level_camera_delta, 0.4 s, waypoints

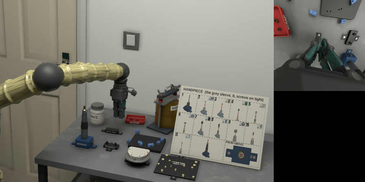R -51 783 1819, 0 100 0, -43 0 -90, 6. Base. Camera 896, 2 34 94, 100 -5 0

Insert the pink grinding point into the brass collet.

R455351451501500499494 B500500500
